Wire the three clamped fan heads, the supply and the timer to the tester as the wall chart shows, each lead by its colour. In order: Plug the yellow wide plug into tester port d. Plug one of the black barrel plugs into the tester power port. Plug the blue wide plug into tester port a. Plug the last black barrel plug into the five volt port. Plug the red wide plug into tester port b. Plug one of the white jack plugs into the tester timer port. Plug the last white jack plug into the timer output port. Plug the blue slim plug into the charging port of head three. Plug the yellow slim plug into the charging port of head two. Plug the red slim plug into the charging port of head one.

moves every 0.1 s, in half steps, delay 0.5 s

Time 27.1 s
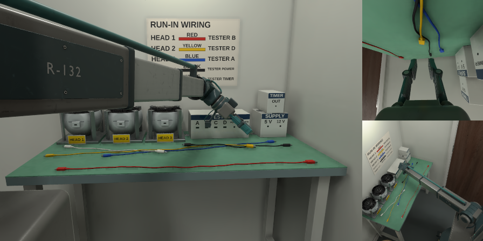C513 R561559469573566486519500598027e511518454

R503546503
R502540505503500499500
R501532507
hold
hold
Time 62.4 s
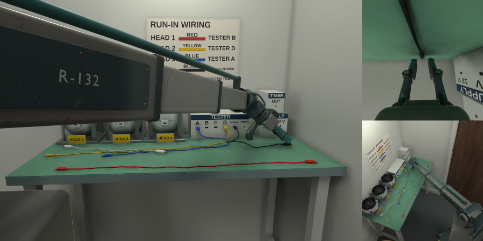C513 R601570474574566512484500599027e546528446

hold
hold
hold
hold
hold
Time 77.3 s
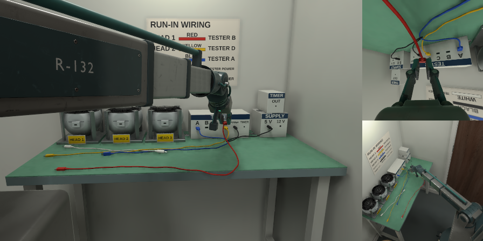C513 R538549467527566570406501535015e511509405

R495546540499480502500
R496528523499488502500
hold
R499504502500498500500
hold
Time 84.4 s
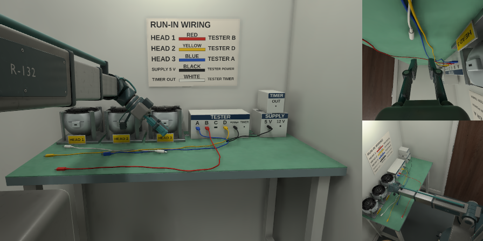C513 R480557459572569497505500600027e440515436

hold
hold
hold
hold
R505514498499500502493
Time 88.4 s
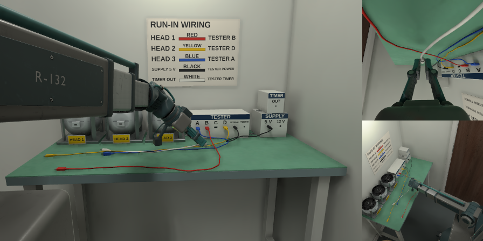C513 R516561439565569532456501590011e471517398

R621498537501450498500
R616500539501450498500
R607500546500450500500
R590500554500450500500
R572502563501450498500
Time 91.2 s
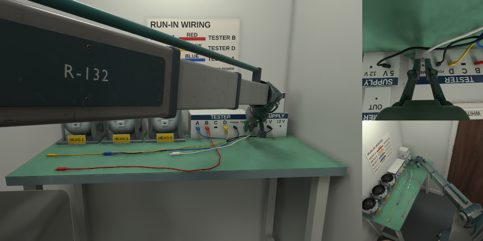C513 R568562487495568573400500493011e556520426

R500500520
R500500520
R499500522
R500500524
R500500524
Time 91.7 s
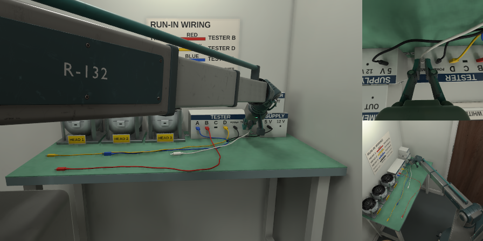C513 R568561491495568573400500493011e556519429

R499500526
R499502526
hold
hold
R500500511
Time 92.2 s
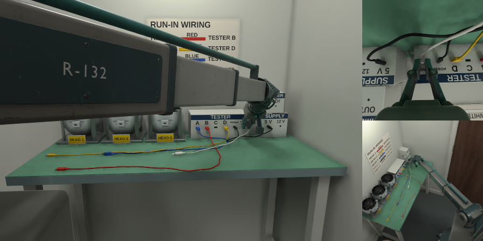C513 R568561493494569572400500493011e556519432

R499500506
R500500500
R499500497
R500500496
hold
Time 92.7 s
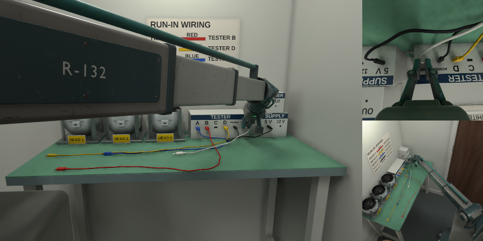C513 R568561494495569572400500493011e556519434

hold
R499500497500498500516
hold
hold
R500500500500500500500
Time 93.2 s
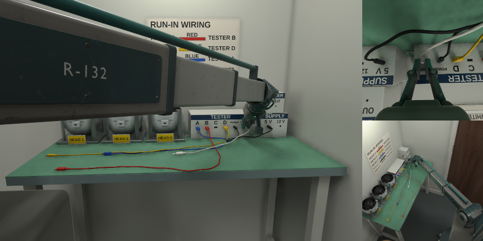C513 R568561494495568573400500493011e556519433

R500500500
hold
hold
hold
R499484482
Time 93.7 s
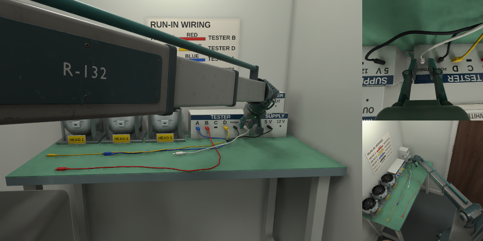C513 R568561494495568573400500492027e556519432

R497470463500496500500
R481462445500484500500
R462466439500470500500
R447474439500460500500
R438480439500454500500
R437484441500452500500
R437486445500450500500
R440490453499450502500
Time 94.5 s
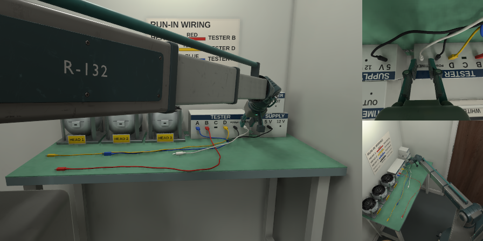C513 R567557489493568573400500490027e556516428

R441494460499450502500
R442500467499452502500
R442504474500452500500
R442506478500452500500
R444508479498450499500
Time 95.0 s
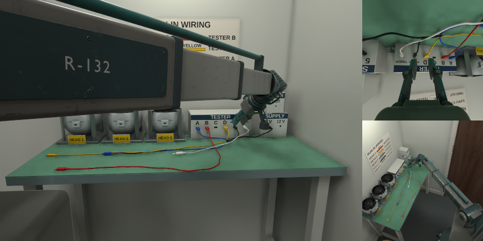C513 R555553477471568567408501460027e556512419

R445508480498450499500
R445508480498450499500
R443508481500452500500
R443508481499452502500
R444508479499452502500
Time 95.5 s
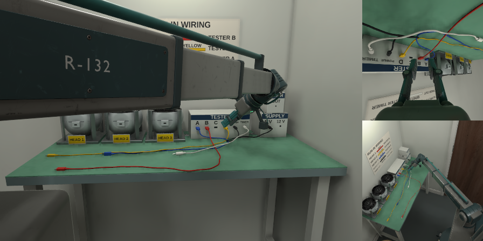C513 R543552470450568554427501432027e556512420

R444508479498452499500
R439510475500450500500
R433510470500450500500
R428512461500452500500
R424512455500454500500
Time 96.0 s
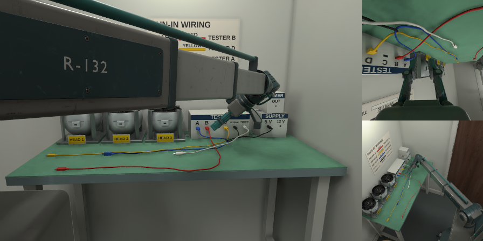C513 R531554466435569533455501411027e553513427

R425514453498458499500
R430512455498464499500
R444510464498472499500
R458506472500480500500
R477504483500488500500
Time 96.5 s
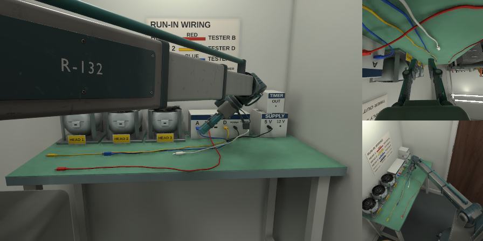C513 R518556460428569509488500401027e546515434

hold
hold
hold
R500500500
hold
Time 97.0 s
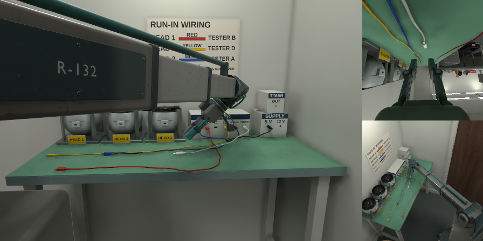C513 R505558452429569491513500401027e533516435

hold
R492512499502494496500
R484526497501490494500
R477542496502486490500
R476550496502486490500
R482554496501488492500
R488550497
R496542498502496496500
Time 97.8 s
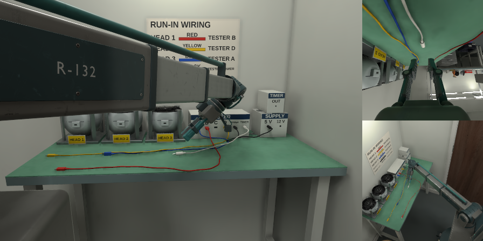C513 R503559451429569489516500401027e532517435

R498530499
R498518499
hold
hold
R500500500500500500473
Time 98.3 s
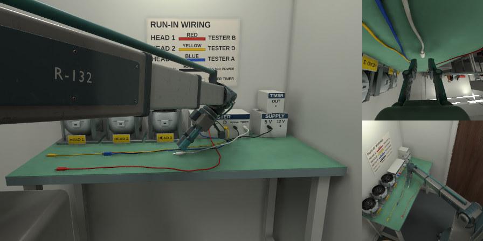C513 R499569450434574483524500403027e525523437

hold
hold
hold
hold
hold
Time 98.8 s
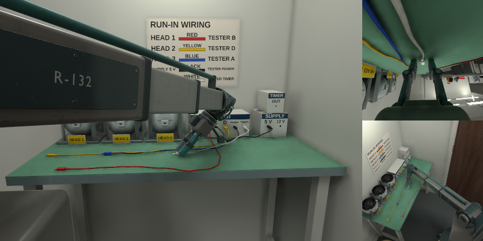C513 R499573450435574483525500403027e525526437

hold
hold
R507478503500504500500
R521458507500508500500
R553450519500520500500
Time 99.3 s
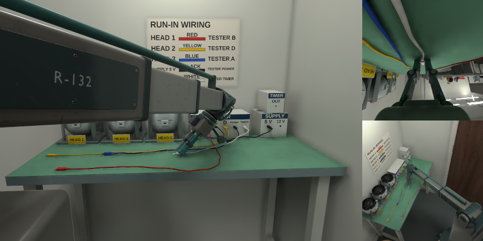C513 R499573450435574483525500403011e525526437

R582458533499534502500
R606466541499544502500
R615470546499550502500
R616472544500550500500
R613474540500552500500
R611474537500552500500
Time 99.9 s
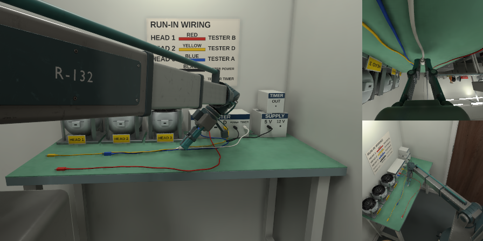C513 R503567451434574488519500402011e527522437

R605472534500552500500
R604472532500552500500
R602472533501550498500
R602474531503550499500
R602474533503552499500
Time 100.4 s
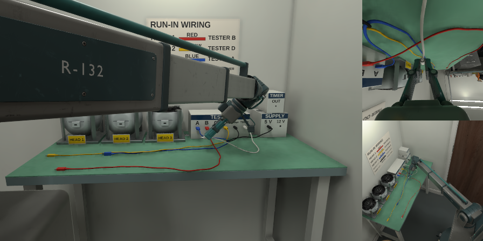C513 R527561460433574511484500401011e549517434

R602474531502552501500
R601472530500552500500
R603472529500552500500
R601474530500552500500
R602474531500552500500
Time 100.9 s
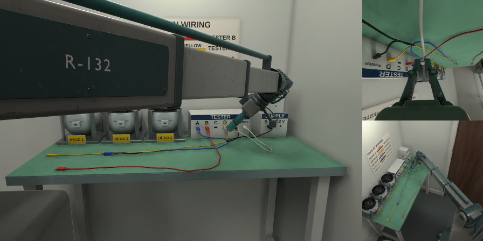C513 R548555467441574534450500413011e565512429

R603474529500550500500
R603472529501550498500
R601472530503550499500
R600474532503552499500
R597476533502550501500
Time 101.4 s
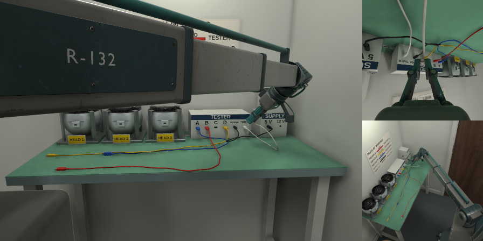C513 R569549473457573553422500438011e576507425

R582480537500546500500
R565482540500540500500
R540488542501532498500
R524492539501524498500
R510496526
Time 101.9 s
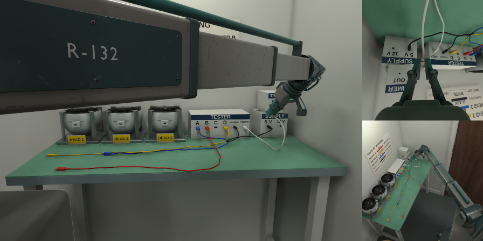C513 R590544480479573565405500469011e584502424

hold
R500500504
hold
hold
hold
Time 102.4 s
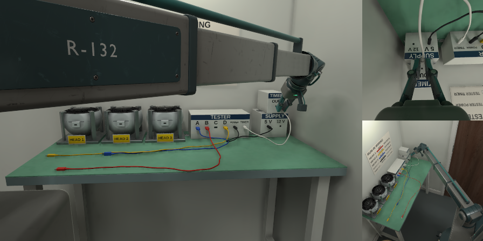C513 R601541488496573568400500494011e587499430

hold
R499498502494500499500
R499498502487500499500
R498496504483500499500
R498496504480500500500
R500496504480500500500
R501496503478500499500
R501496503478500499500
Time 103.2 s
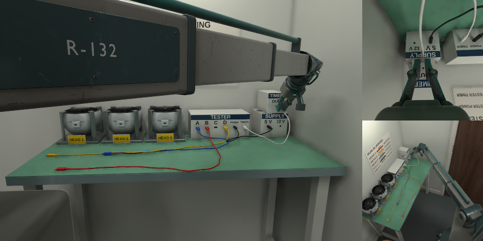C513 R601541489497574567400500495011e587499432

R499496502478500499500
R498496504480500500500
R498496504481500498500
R500494504481500498500
R501494503481500498500
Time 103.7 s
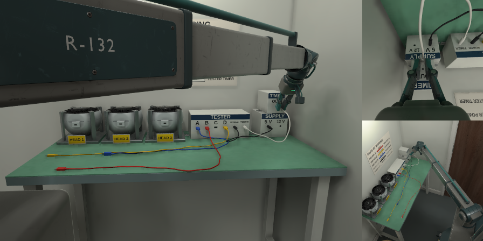C513 R601540490497582557400500495011e586494438

R499494502480500500500
R499496502480500500500
R501496503478500499500
R500496504478500499500
R500496504480500500500
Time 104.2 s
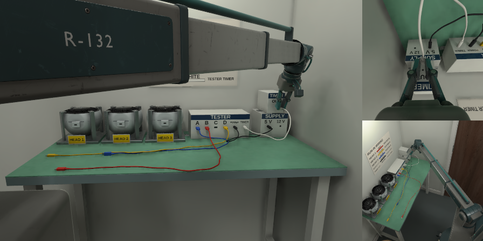C513 R601539490498590544400500495011e586490445

R498496504481500498500
R499496502486500498500
R497498501489500500500
R497498501
hold
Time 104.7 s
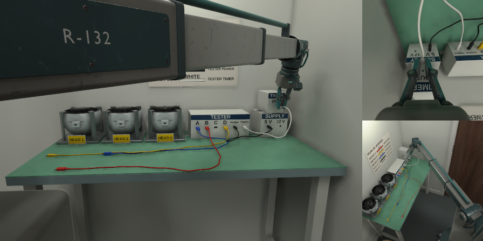C513 R601538491498595531400500495011e587486453

R499500502
hold
hold
hold
R499500502501500498500
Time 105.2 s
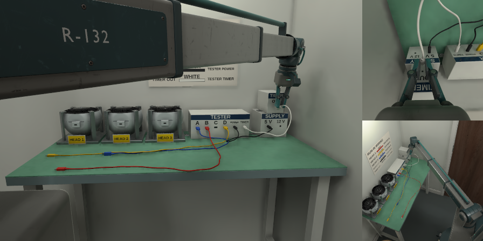C513 R601538491499597523400500495011e586484458

R498500504
hold
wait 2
R499500502
R498500504
hold
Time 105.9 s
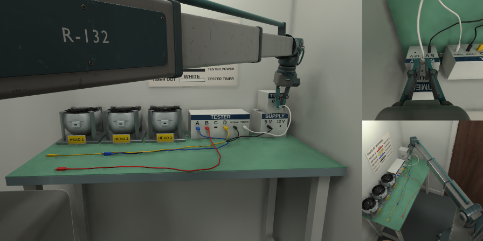C513 R601538492499597523400500495011e586484459

hold
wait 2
R499498493
R499500487
R504504482497500501500
R507510484496500500500
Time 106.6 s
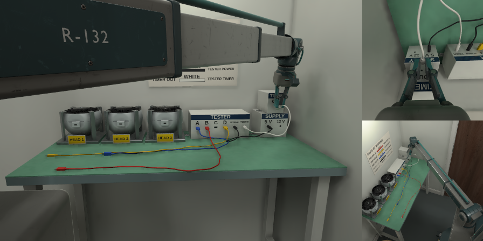C513 R600538492499597523400501495011e585484459

R508512488
hold
hold
hold
hold
hold
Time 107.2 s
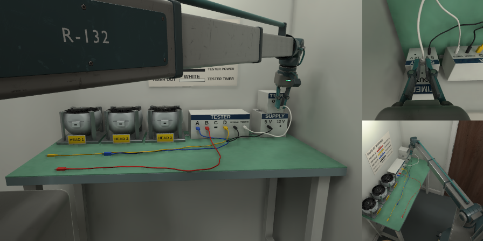C513 R601539490499598522400500495011e586484458

hold
R499494502
R498490504498498499500
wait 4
R499500502
R498500504
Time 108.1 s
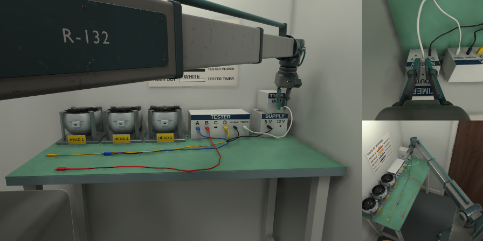C513 R601539489499598521400500495011e586484458

hold
hold
hold
R499500502
R498500504
hold
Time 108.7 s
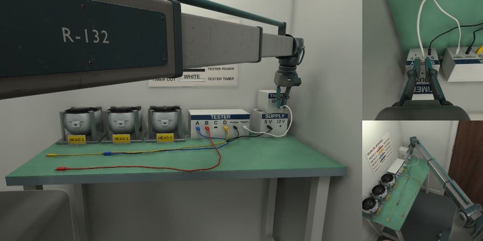C513 R601538490499598520400501494011e586484459

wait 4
R501500498
R502504495502502501500
R504508491
hold
hold
hold
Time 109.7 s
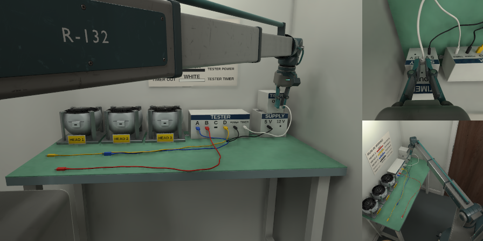C513 R601538491499598520400501494011e586484459

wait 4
R501496503
R501492503
R501492503
hold
hold
hold
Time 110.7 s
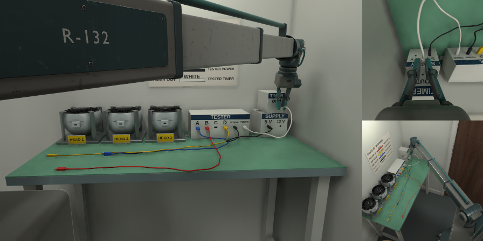C513 R601539489499598521400500495011e586485458

R499500502
R498500504
hold
hold
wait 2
R499500502
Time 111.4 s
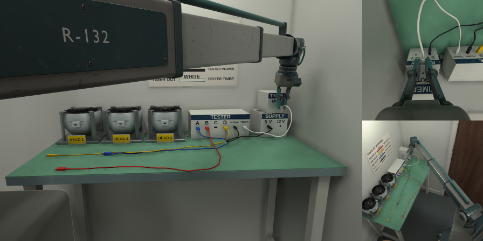C513 R601538490499598521400500495011e586484458

R498500504
hold
hold
hold
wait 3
R501504494502498501500
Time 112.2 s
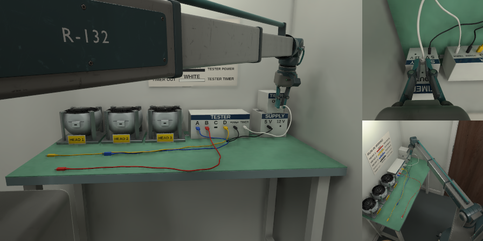C513 R601538491499598521400500495011e586484459

R502506490
R504506491
R502504495
hold
hold
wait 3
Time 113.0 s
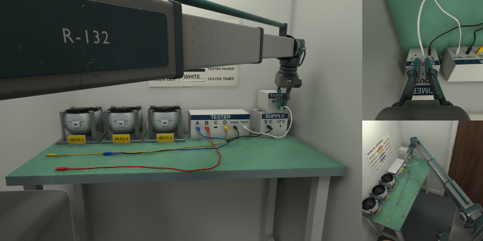C513 R601539490499598522400500494011e586485458

R500500500508500501500
R500502500515500500500
R501502498526500501500
R501504498532500501500
R499504497539500502500
R499506497542500504500
R499506497543500502500
R501504498543502502500
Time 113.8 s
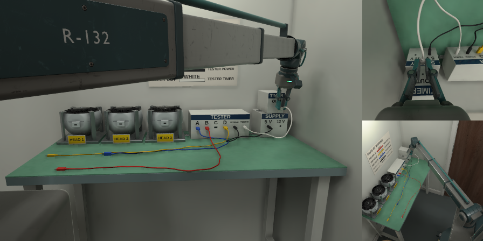C513 R601539490498597525400500494011e587485456

R501502498537502501500
R501500498532502501500
R502502496523500502500
R501502498517500501500
R500500500511500500500
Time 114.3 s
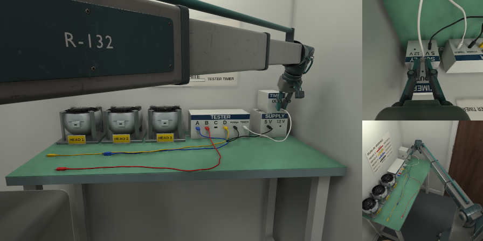C513 R601540489497587549400500494011e587491442

hold
R500500500
hold
hold
hold
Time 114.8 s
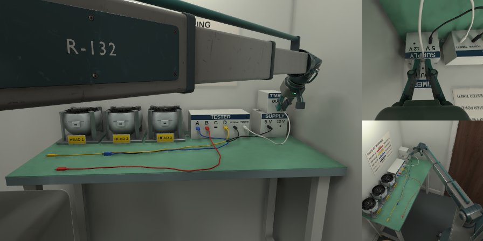C513 R601541489497575567400500495011e586498432

hold
R499494502
R500490504497498501500
R500488509
R501488512
R500494515
R499496517
R498500519
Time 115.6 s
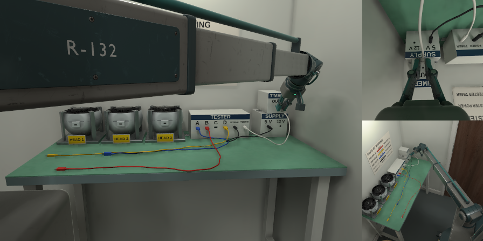C513 R601541489497573568400500495011e586499431

R500500520
R500500520
R500500520
R499500522
R498500523
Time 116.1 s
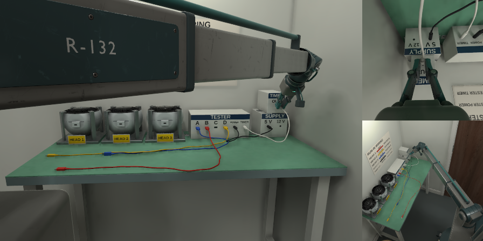C513 R601539491496574568400500494011e587497434

R499500526
R499500526
hold
R499502522
hold
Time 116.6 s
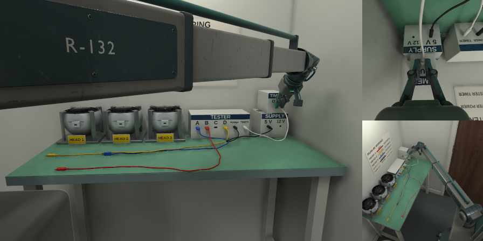C513 R601539494496574567400500494011e587497438

hold
R500502511
R499502506
R500502500
R499502497
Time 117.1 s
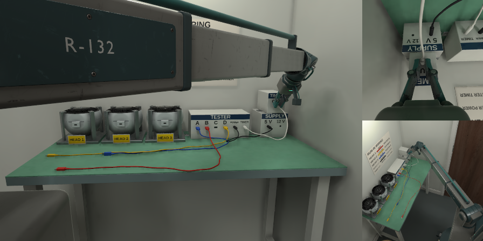C513 R601538497496575566400500494011e587496440

R499500497
R499500497
hold
hold
R499500497500500500516
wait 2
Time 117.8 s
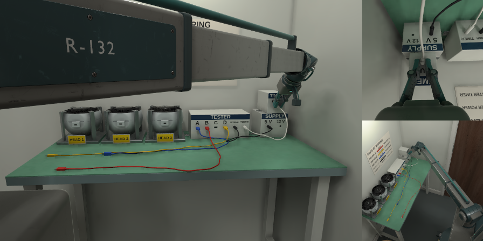C513 R601539496496574568400500494011e587497439

hold
hold
hold
hold
hold
R497484483
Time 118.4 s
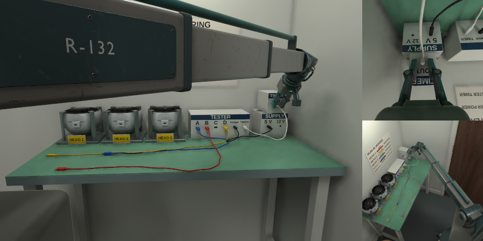C513 R601539496496574568400500494027e587497439

R489468466500496500500
R455460449500486500500
R416468442502476501500
R383478443502468501500
R368482443502464501500
R365484444502462501500
R362488446502460501500
R359496452500458500500
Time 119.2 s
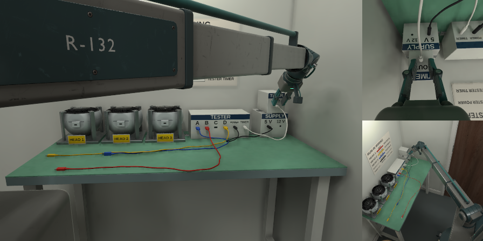C513 R599535492495574568400500492027e586493435

R357502457500456500500
R357510462499456502500
R355518465501454503500
R355526472501454503500
R355530476501454503500
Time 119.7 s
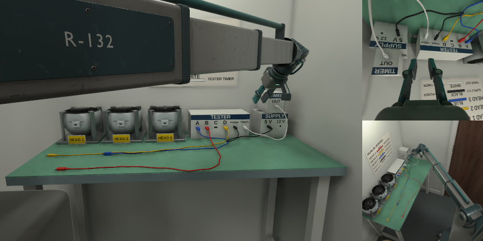C513 R573531480478573565405500468027e570490424

R356530479501452503500
R357532477501452503500
R357532477501452503500
R357532477500454500500
R357530477500454500500
